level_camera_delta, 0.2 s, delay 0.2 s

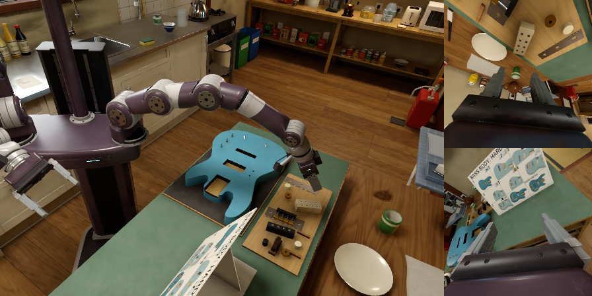R -392 595 520, 79 49 -37, -58 37 -73, 94. L 357 675 709, 51 86 1, -2 0 100, 54. Base. Camera 1684, 4 61 79, 100 -6 0

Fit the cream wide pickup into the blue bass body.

R500500500500500500500 L509523500499510492500 B500500500
